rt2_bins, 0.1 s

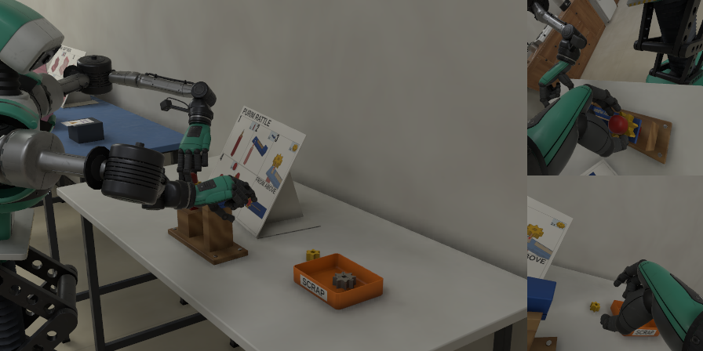R 548 -52 915, 64 22 -73, 76 -10 64, 35, tips 15 12 124, 15 81 125, 6 44 74, -10 40 66, -21 39 59. L 463 176 928, 0 2 -100, 43 90 2, 43, tips 15 -18 124, 24 -75 125, 6 -75 125, -10 -41 66, -21 -39 59. Base. Camera 235 -1553 1484, 23 92 -31, 97 -25 -2

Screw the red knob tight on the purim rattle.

0 128 128 128 128 128 128 161 128 128 128 128 128 128 128 128 128 128 128 128 128 128 128 128 128 128 128 126 167 141 128 128 128 128 128 128 128 128 128 128 128 128 128 128 128 128 128 128
